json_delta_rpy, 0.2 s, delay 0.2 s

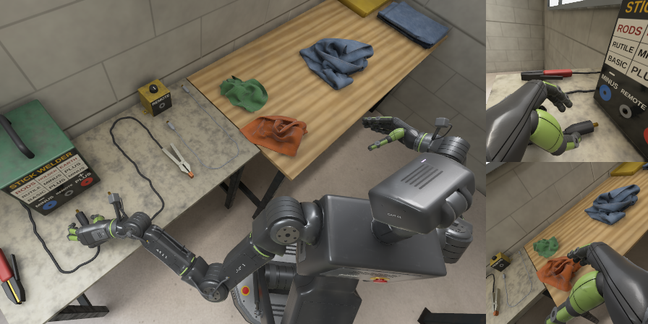R 360 -56 334, -3 84 -53, 99 -6 -15, 96, tips 15 -12 123, 21 106 124, 4 106 125, -13 107 122, -28 104 102. L 40 817 62, 41 60 -69, 70 -69 -19, 44, tips 15 -18 124, 23 -76 125, 6 -76 125, -10 -40 66, -21 -39 60. Base. Camera -175 404 1022, 47 -8 -88, 8 -99 13

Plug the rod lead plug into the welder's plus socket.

{"right": {"position": {"x": 0.3, "y": 0.3, "z": -0.1}}, "left": {"position": {"x": 9.5, "y": 14.7, "z": -16.6}, "grip": 0.34, "thumb": {"thumb_x": 0.0, "thumb_y": -2.4, "thumb_z": 0.0}, "index": {"index_x": 0.0, "index_y": 1.1, "index_z": 0.0}, "middle": {"middle_x": 0.0, "middle_y": 1.1, "middle_z": 0.0}, "ring": {"ring_x": 0.0, "ring_y": 0.0, "ring_z": -1.1}, "little": {"little_x": -0.5, "little_y": -0.3, "little_z": -1.2}}}
